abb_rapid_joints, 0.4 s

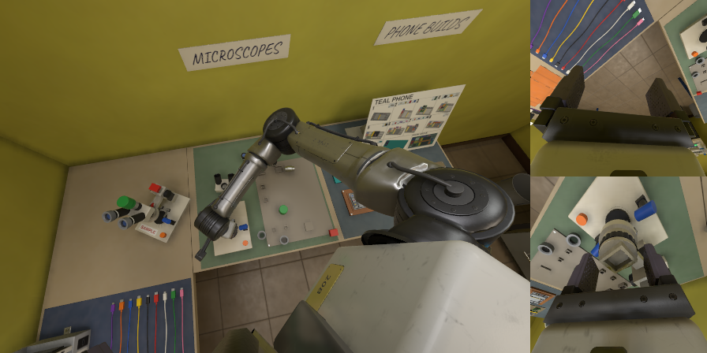R joints 60 18 -103 104 54 -78 -17, 359 -7 927, 3 -2 -100, 93 37 2, 69. L joints 62 85 -74 136 80 -83 51, 325 375 1142, 0 0 -100, 0 -100 0, 94. Torso joints 522. Base. Head -50 69. Camera 196 -43 1645, 23 -28 -93, -77 -64 0
T_ROB_R: MoveAbsJ [59.6,17.7,-103.3,104.5,54.0,-78.4,-17.2], vmax, fine, tool0;
T_ROB_R: g_MoveTo 68.7;
T_ROB_L: MoveAbsJ [61.7,85.5,-73.8,135.9,79.9,-83.2,50.7], vmax, fine, tool0;
T_ROB_L: g_MoveTo 94.0;
Set_torso [521.7];
Set_base [0.0,0.0,0.0];
Set_head [-50.0,68.7];

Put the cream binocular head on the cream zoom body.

T_ROB_R: MoveAbsJ [67.1,24.9,-101.5,103.9,62.9,-75.9,-33.8], vmax, fine, tool0;
Set_head [-49.9,68.7];
